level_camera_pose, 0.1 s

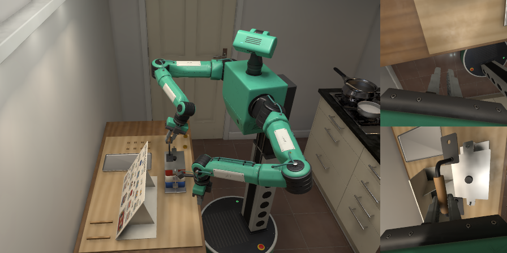R -89 1000 1302, -42 91 -3, 90 42 8, 17. L 68 1065 948, 0 100 0, 31 0 95, 14. Base. Camera 1308, 1 57 82, 100 -2 0
R478750576458591497590542508017 L517766487500600500531500595014 B500500500

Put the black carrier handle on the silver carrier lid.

R483754574458591497590542508000 L517767487500600500531500595014
